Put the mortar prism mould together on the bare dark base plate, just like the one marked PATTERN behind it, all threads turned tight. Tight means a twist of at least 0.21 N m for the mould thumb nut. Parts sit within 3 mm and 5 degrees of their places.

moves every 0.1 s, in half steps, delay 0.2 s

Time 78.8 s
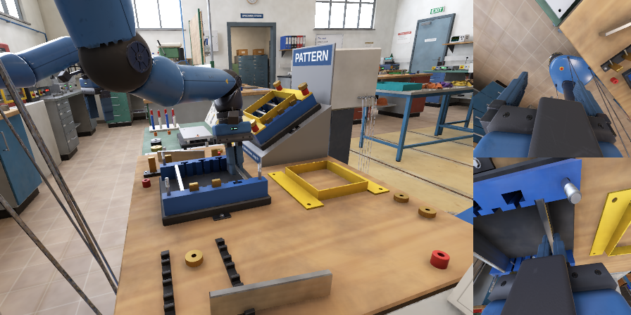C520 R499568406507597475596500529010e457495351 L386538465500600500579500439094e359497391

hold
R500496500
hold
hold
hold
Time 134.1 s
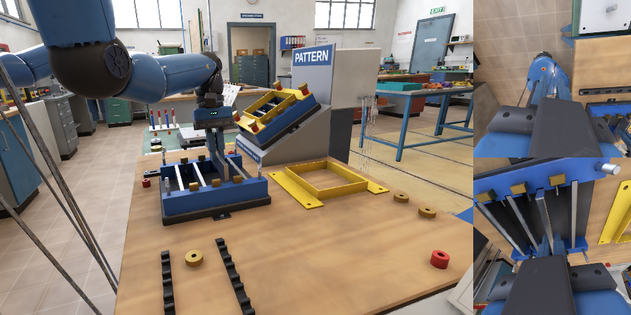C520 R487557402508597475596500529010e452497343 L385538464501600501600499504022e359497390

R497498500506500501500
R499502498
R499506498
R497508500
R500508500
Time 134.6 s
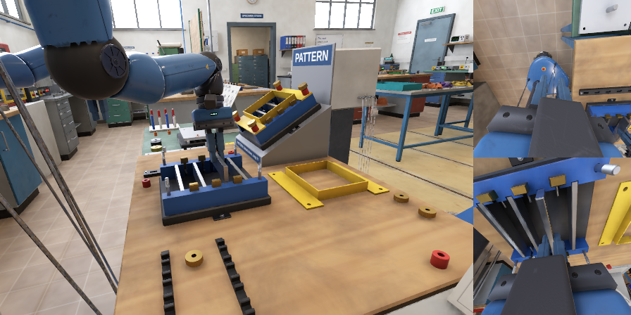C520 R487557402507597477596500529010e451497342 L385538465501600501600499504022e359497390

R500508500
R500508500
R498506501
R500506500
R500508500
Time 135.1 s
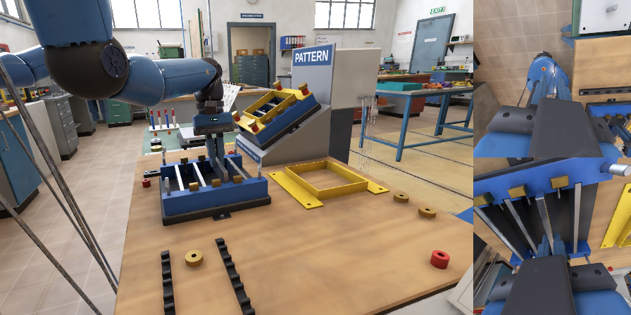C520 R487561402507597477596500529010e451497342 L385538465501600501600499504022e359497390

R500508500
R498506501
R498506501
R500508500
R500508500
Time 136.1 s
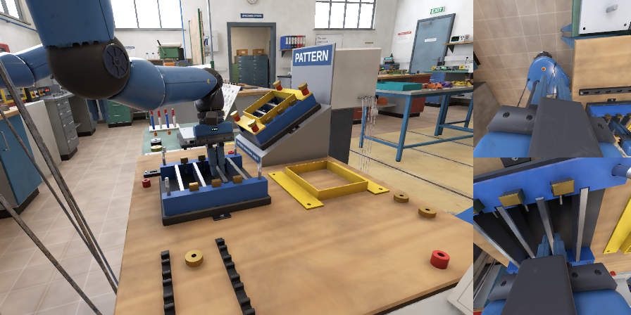C520 R487567402507597477596500529010e451497342 L385538465501600501600499504022e359497390

R500500500
hold
hold
R500496500
hold
hold
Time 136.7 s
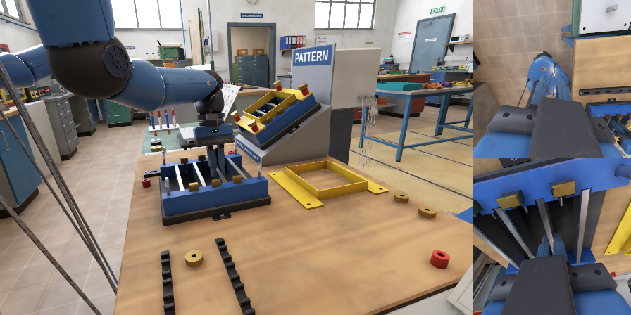C520 R487567402507597478596500529010e452497343 L385538464501600501600499504022e359496390

hold
R500500500500500500512
R500502500
R500504500
hold
hold
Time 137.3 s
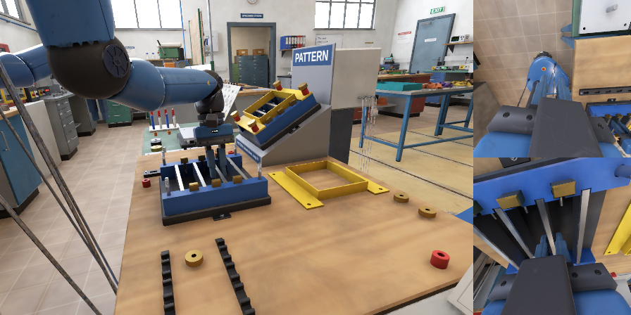C520 R487568402507597478596500529022e452497343 L385538464501600501600499504022e359496390

hold
hold
hold
R500494500
R500482500
R500462500
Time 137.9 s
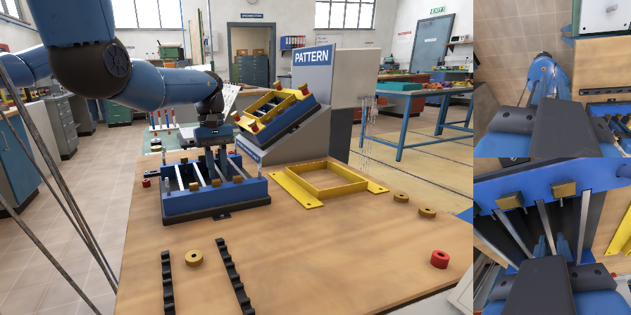C520 R487568402507597478596500529022e452497343 L385538464501600501600499504022e359497390

R503436500
R516418501503500500500
R540412500507500502500
R566426501508500504500
R593458501508502504500
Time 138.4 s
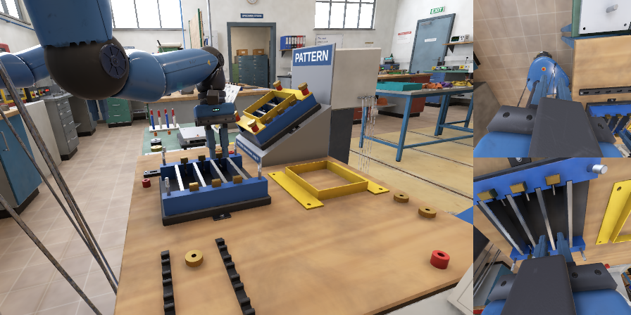C520 R489552402507598480596500530022e451497342 L385538464501600501600499504022e359497390

R610486501510500503500
R616498502510500503500
R616500502511500502500
R616504502510500500500
R606520502510500500500
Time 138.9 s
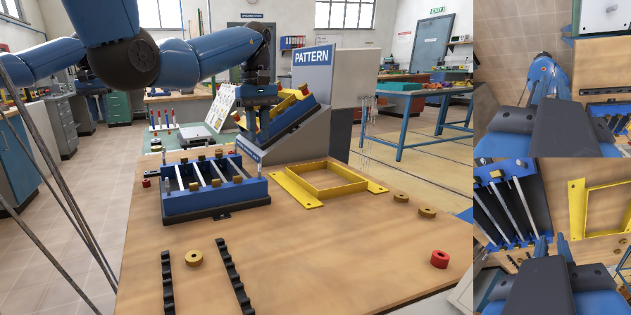C520 R517544403502599489596501529022e460495350 L385538465501600501600499504022e359497390

R586552501511500502500
R560580500508500501500
R533590501507500500500
R514580502
R503556500504500499500
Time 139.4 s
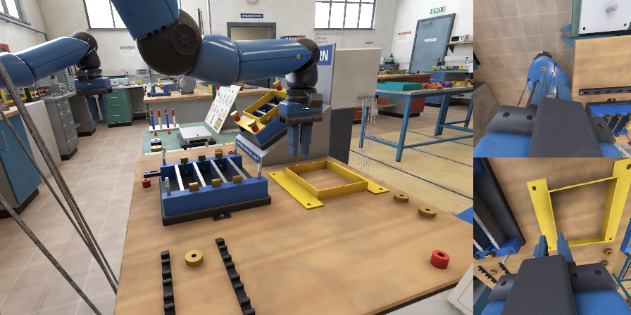C520 R540557404500600497596501529022e476490357 L385538464501600501600499504022e359497390

R499532498
R499512498
R498502501
hold
R500500500
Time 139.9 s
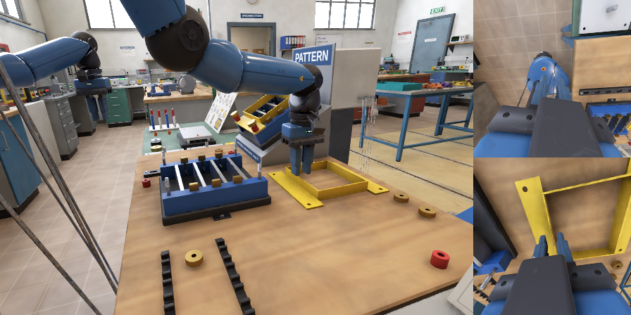C520 R541568404500600500596500529022e479489358 L385538464501600501600499504022e359497390

R500504500500500500497
R500510500
R501518502499500498500
R501530502
R500532500
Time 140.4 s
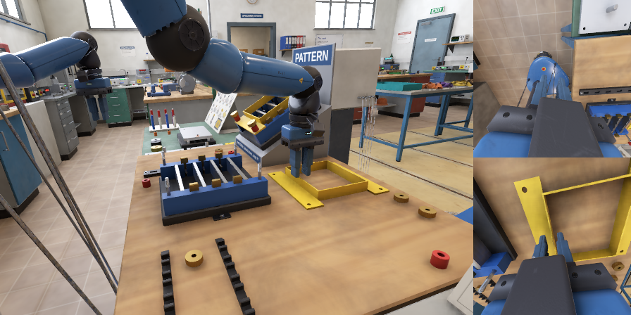C520 R541570404500600500596500529019e479489358 L385538464501600501600499504022e359497390

R499526498
R500516500
hold
R500500500
hold
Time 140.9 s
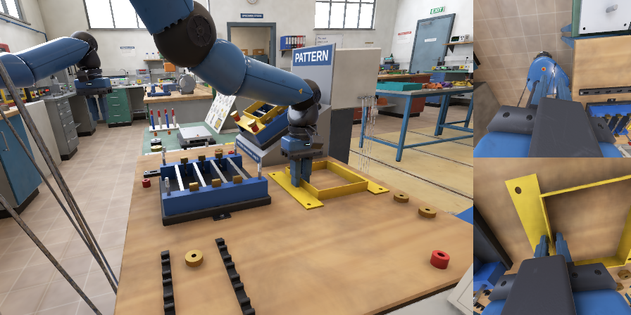C520 R541577404501600499596500529019e481487360 L385538465501600501600499504022e359497390

hold
R500500500500500500481
hold
hold
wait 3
R500494500
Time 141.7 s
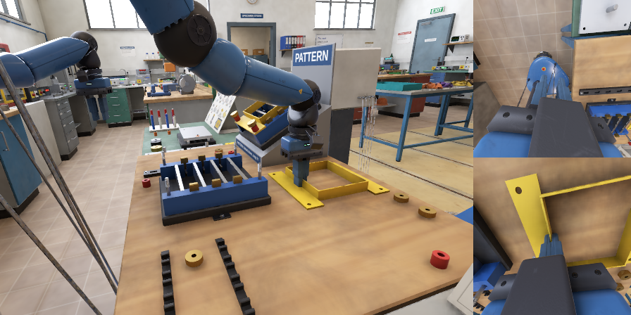C520 R541577404500600499596500529003e481487360 L385538464501600501600499504022e359497390

R500484500
R500464500
R497438500
R486416498
R468404497
R448408496
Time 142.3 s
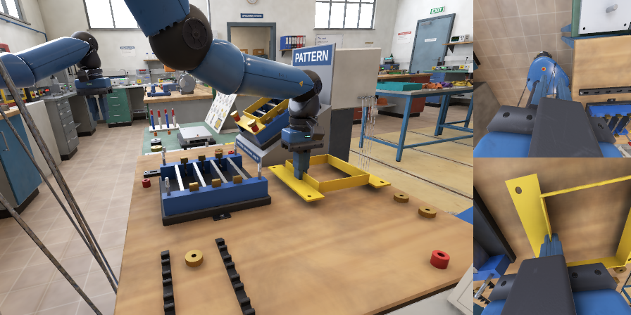C520 R541569404500600499596500529003e479489358 L385538465501600501600499504022e359497390

R426424495
R408444490
R398464490
R393478490
R390490489500498500500
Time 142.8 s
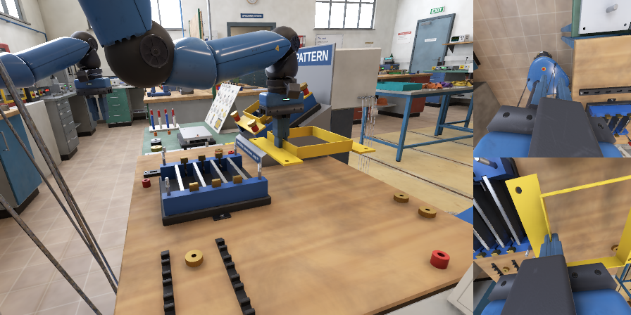C520 R524548402501600500596499529003e464495349 L385538465501600501600499504022e359497390

R387498489
R387500489
R389500488
R390500489
R393502490
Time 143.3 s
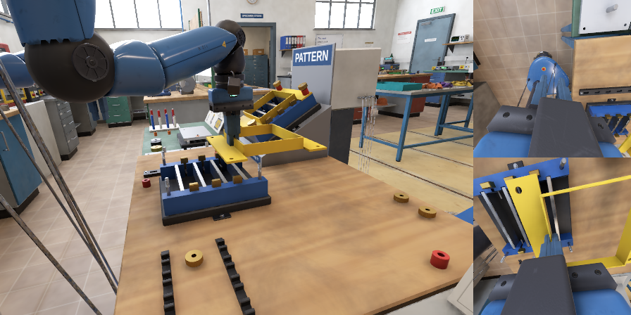C520 R494545399501600499596500530003e448497335 L385538465501600501600499504022e359497390

R398506490
R414510491
R448514494
R476514498
R492508499
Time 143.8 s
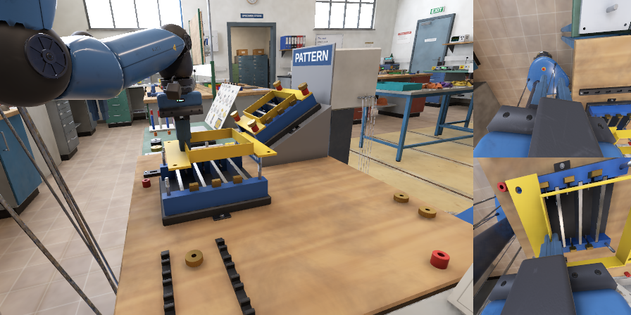C520 R466546396501600499595500530003e444496320 L385538464501600501600499504022e359497390

hold
hold
hold
R500498500
R498504501502500496500
R500508503
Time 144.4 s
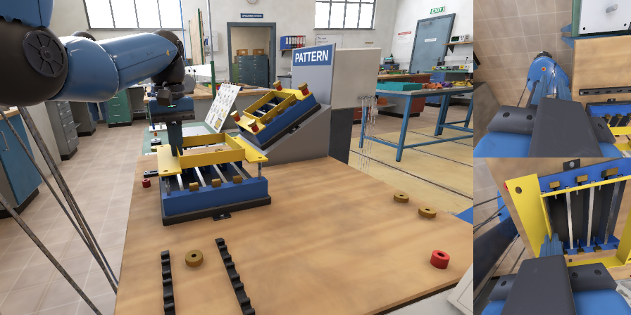C520 R463549395500600499595500530003e444495318 L385538465501600501600499504022e359497390

R500508500
R500506500
R500508500500500497500
R500508500
R500508500
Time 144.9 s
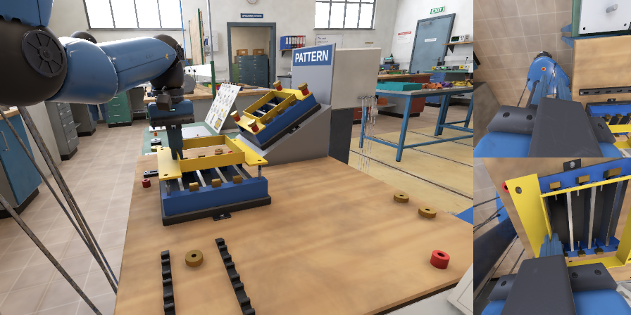C520 R463551395501600500595499530003e444495318 L385538464501600501600499504022e359497390

R500508500
R502508499
R502508499
R500508500
R500506500
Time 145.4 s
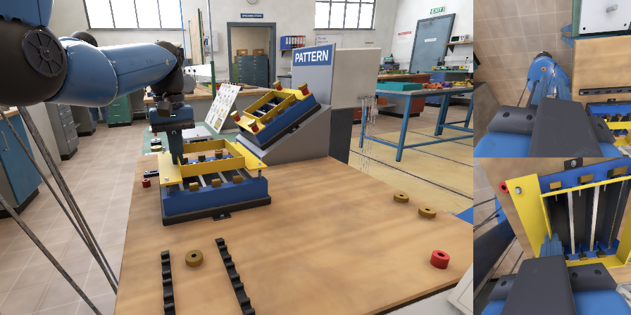C520 R463554395501600500595499530003e444495318 L385538464501600501600499504022e359497390

R500506500
R500508500
R500508500
R500508500
R500508500
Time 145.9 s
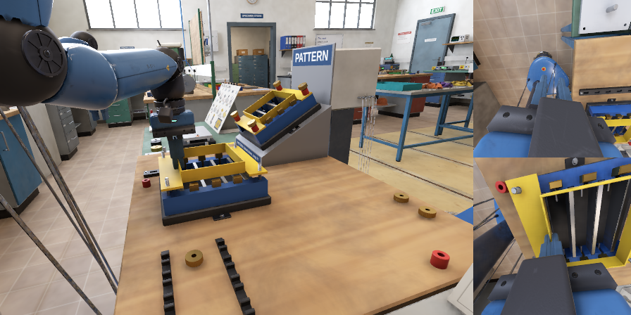C520 R463557395501600500595499530003e444495318 L385538464501600501600499504022e359497390

R500508500
R500508500
R502508499
R503504500
R500500500
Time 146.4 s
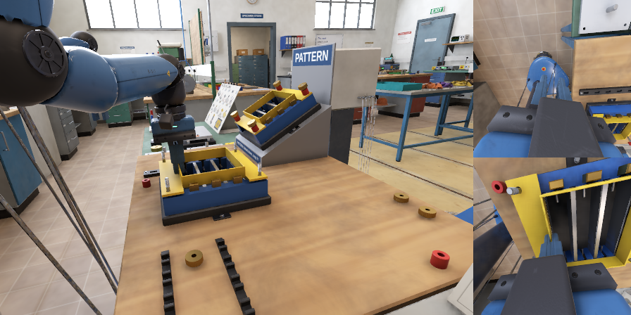C520 R463560395501600500595499530003e444495318 L385538464501600501600499504022e359497390

hold
hold
hold
R500498500
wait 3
R500500500500500500535
hold
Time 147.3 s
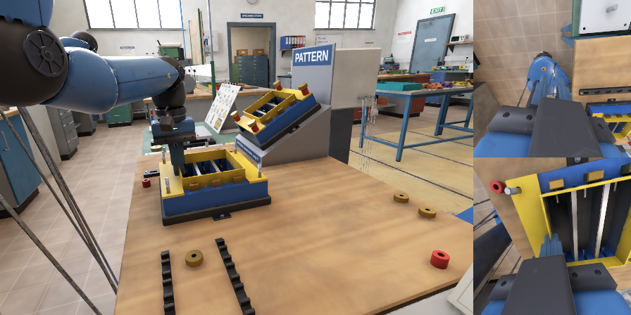C520 R463561395501600500595499530003e444495318 L385538464501600501600499504022e359497390

hold
hold
R502502499
hold
R500500500
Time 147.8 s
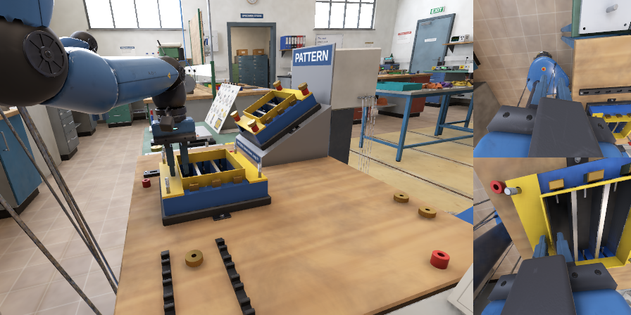C520 R463561395501600500595499530028e444495318 L385538464501600501600499504022e359497390

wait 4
R500498500
R500494500
R500484500
R494470499500502500500
R479452498500508500500
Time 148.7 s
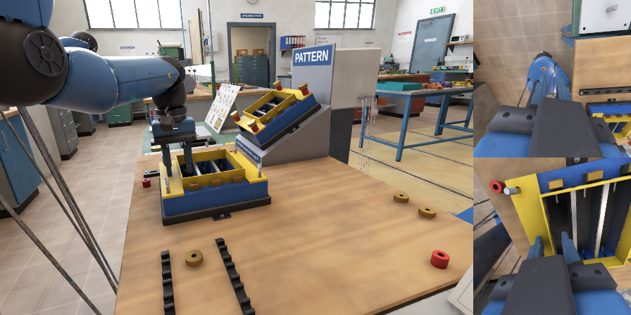C520 R463561395501600500595499530038e444496318 L385538464501600501600499504022e359497390

R456446500500520500500
R421464504500542500500
R400486516500558500500
R407498546501570502500
R426510572501576502500
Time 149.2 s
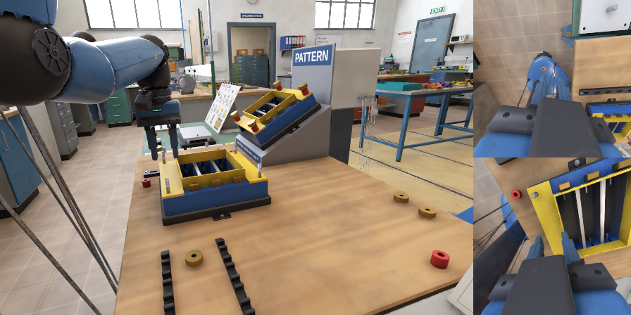C520 R453550396501600500599499512038e447495316 L385538464501600501600499504022e359497390

R448536581500574503500
R468560571500566503500
R483574545501552502500
R491572519503538500500
R498554504503520500500
